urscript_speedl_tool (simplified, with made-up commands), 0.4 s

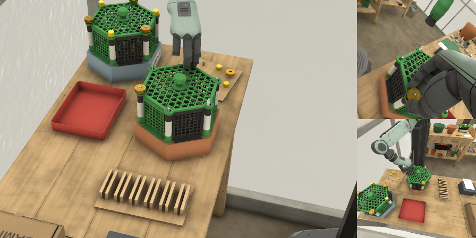R 52 850 1210, 0 100 -2, 9 -2 -100, 23, tips 20 34 149, 31 76 151, 8 77 150, -13 49 79. Camera 1038, 2 67 75, 100 -3 0

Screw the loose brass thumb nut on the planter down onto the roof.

speedl(in_tool([0.001, -0.001, 0.001, 0.00, -0.03, 0.72]), a=5)
rq_move(243)
set_thumb([0.004, 0.039, -0.013])
set_index([-0.002, -0.019, -0.007])
set_middle([-0.003, -0.013, -0.008])
set_ring([0.000, 0.000, -0.009])
